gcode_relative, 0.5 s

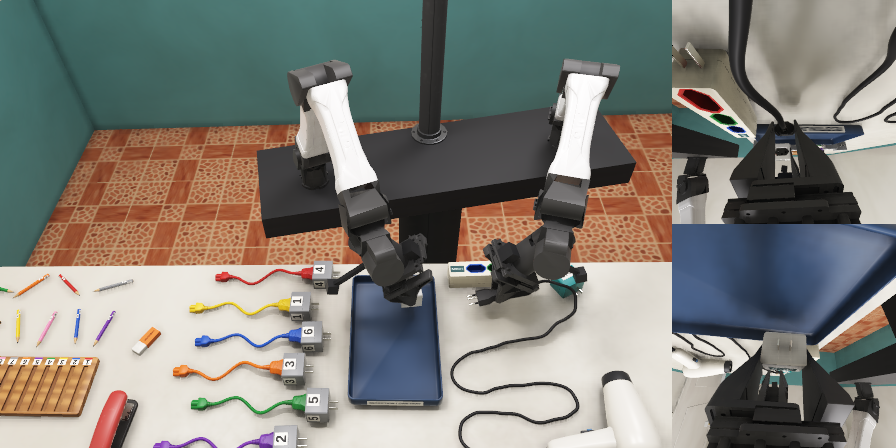R 421 -156 63, 5 62 -78, -99 11 2, 50. L 450 19 49, -6 -64 -77, 100 -3 -4, 26. Camera 1106 -318 1028, -68 4 -73, 14 99 -8

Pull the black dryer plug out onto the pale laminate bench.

T1 G91 G1 X2.4 Y3.6 Z0.6 A1.3 B-1.5 C1.6 S39.7
T2 G91 G1 X0.6 Y-28.3 Z-33.0 A-2.6 B-1.9 C-1.2 S16.0
